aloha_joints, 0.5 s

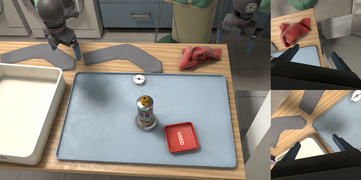R joints 102 42 -90 89 -81 98 -128, 855 -234 191, 0 0 -100, 7 100 0, 109. L joints 108 73 -92 132 102 -97 56, 547 342 158, 3 0 -100, 7 100 0, 110. Torso joints 508. Camera 1428 386 1023, -50 -29 -82, -42 90 -6
[1.885, 1.278, -1.607, 2.307, 1.786, -1.688, 0.972, 1.00, 1.788, 0.730, -1.576, 1.555, -1.416, 1.710, -2.237, 0.99, 0.508]

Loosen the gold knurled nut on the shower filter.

[1.844, 1.232, -1.581, 2.306, 1.651, -1.596, 0.653, 1.00, 1.792, 0.666, -1.579, 1.525, -1.407, 1.696, -1.828, 0.95, 0.508]
